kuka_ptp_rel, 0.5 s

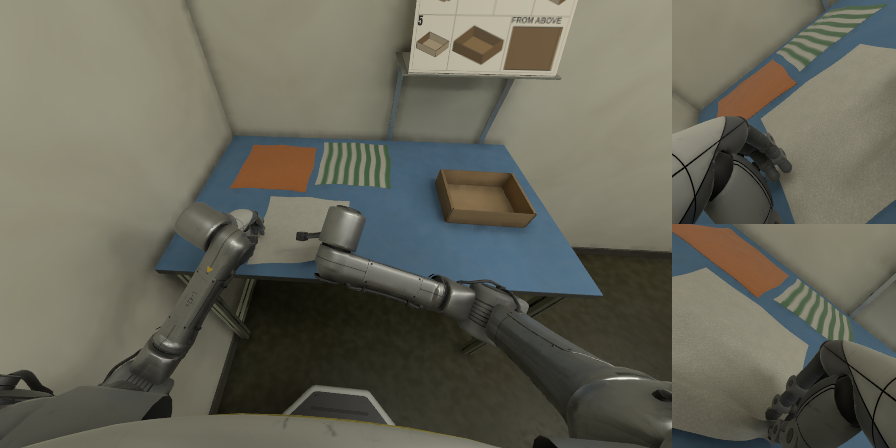R joints 39 15 -63 112 6 -102 76, 539 36 841, -1 0 -100, 100 0 -1, 0, tips 17 40 133, 26 54 136, 4 53 135, -11 51 131. L joints 6 24 -16 129 9 -91 28, 526 274 839, 2 0 -100, -100 0 -2, 57, tips 13 -14 134, 25 -87 136, 6 -87 136, -11 -87 131. Torso joints 721. Base. Head 5 50. Camera 131 8 1415, 64 5 -77, 9 -100 0

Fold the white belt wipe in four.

L: PTP_REL {A1 -1.92, A2 -0.24, A3 -0.60, A4 0.59, A5 -1.52, A6 1.85, A7 -0.07}
L: GRIP(56.3)
L: SET_index({index_x -0.5, index_y 0.9, index_z -1.3})
L: SET_middle({middle_x 1.0, middle_y 0.1, middle_z -1.0})
